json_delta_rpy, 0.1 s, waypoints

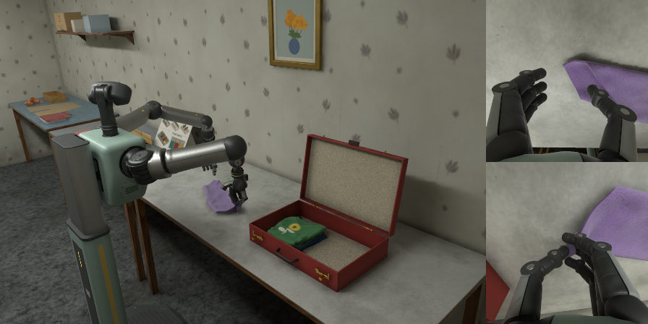R 539 -221 72, 8 8 -99, -1 100 8, 1, tips 0 -5 143, 23 2 145, 0 13 149, -23 1 145. L 671 196 82, 1 4 -100, -18 -98 -4, 65, tips 0 42 145, 23 -40 147, 0 -40 147, -23 -41 147. Base. Camera -530 -1569 949, 59 72 -36, 76 -65 -6

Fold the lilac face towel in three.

{"right": {"position": {"x": -0.1, "y": -0.2, "z": 0.2}, "grip": 0.00, "thumb": {"thumb_x": 0.0, "thumb_y": 6.5, "thumb_z": -2.7}, "index": {"index_x": 0.0, "index_y": 0.7, "index_z": 0.0}, "middle": {"middle_x": 0.0, "middle_y": -11.6, "middle_z": -4.6}, "ring": {"ring_x": 0.0, "ring_y": -0.2, "ring_z": 0.0}}, "left": {"position": {"x": 2.5, "y": 0.4, "z": -4.8}, "rotation": {"roll": 0.1, "pitch": -0.4, "yaw": -1.5}, "grip": 0.52, "thumb": {"thumb_x": 0.0, "thumb_y": 0.3, "thumb_z": 0.0}, "index": {"index_x": 0.0, "index_y": -0.9, "index_z": 0.0}, "middle": {"middle_x": 0.0, "middle_y": 0.6, "middle_z": 0.0}, "ring": {"ring_x": 0.0, "ring_y": -0.4, "ring_z": 0.0}}, "base": {"forward": 0.0, "left": 0.2, "turn_left": 0.0}}
